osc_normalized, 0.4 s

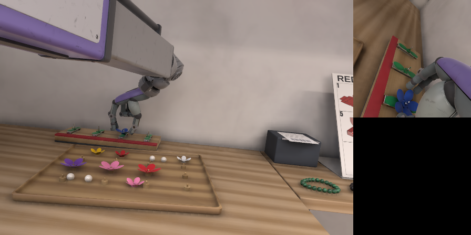R 840 89 49, 7 7 -99, 15 99 8, 42, tips 15 19 122, 24 76 123, 6 76 123, -8 31 77, -18 32 69. Base. Camera 77 -215 225, 97 18 -16, 20 -98 9

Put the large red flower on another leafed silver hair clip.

[0.000, 0.000, 0.000, 0.000, 0.000, 0.000, -0.08, 0.000, -0.022, 0.000, 0.000, 0.029, 0.000, 0.000, 0.024, 0.000, 0.000, 0.000, 0.007, -0.001, 0.002, 0.006, 0.000, 0.000, 0.000]
